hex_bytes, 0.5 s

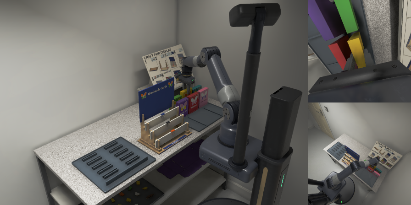R 209 876 1829, 0 100 0, -70 0 72, 27. Base. Camera 1821, -1 46 89, 100 2 0

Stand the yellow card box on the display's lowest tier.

80474A249800800800FF4800800800
